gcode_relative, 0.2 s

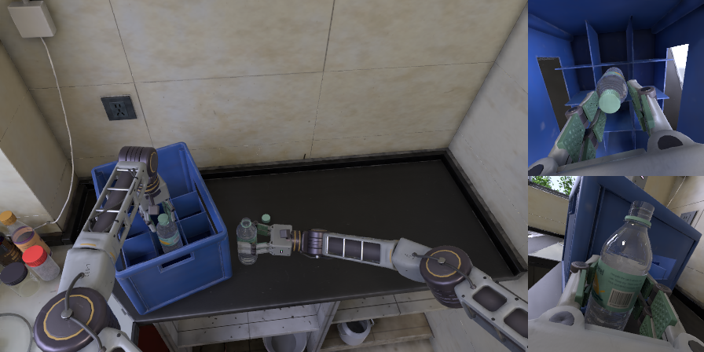R 654 240 128, 18 98 0, 98 -18 -1, 55. L 681 477 238, 0 -1 -100, -51 86 -1, 46. Camera 55 265 1088, 66 -9 -75, -12 -99 1

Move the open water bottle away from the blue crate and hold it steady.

T1 G91 G1 X-0.1 Y-0.4 Z5.3 A0.0 B0.0 C0.0 S51.7
T2 G91 G1 X0.0 Y0.2 Z23.0
